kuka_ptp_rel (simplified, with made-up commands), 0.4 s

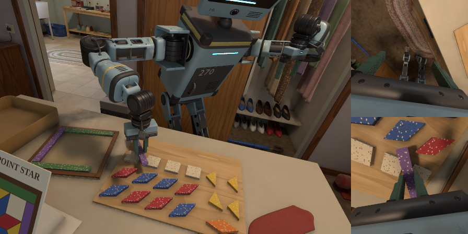R joints 116 98 -108 117 -98 74 28, 332 -510 846, 1 1 -100, -14 -99 -1, 23. L joints 122 36 -66 114 107 -113 83, 406 149 1112, 0 0 -100, 0 -100 0, 110. Torso joints 416. Base. Camera 859 -741 1362, -69 49 -53, 52 85 11

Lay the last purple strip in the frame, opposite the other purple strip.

R: PTP_REL {A1 3.97, A2 8.39, A3 -2.87, A4 -11.33, A5 2.29, A6 0.10, A7 -3.65}
R: GRIP(20.0)
L: PTP_REL {A1 -0.16, A2 0.03, A3 -0.08, A4 -0.01, A5 -0.12, A6 0.08, A7 -0.09}
